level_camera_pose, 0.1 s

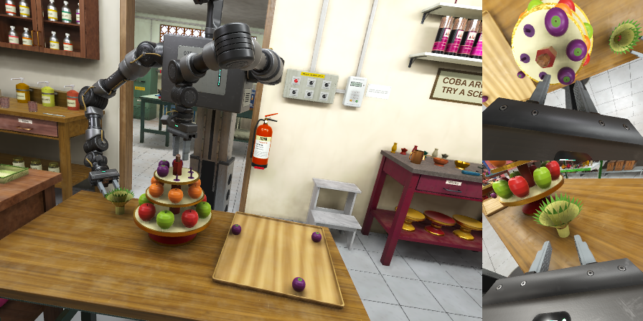R -472 524 1057, 65 37 -67, -72 0 -70, 45. L -181 292 951, 0 100 0, -74 0 67, 46. Base. Camera 578, 4 29 96, 99 -13 0
R382631514565537433428500430045 L455573488500600500426500567046 B500500500

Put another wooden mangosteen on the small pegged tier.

L465571486500600500434500575046
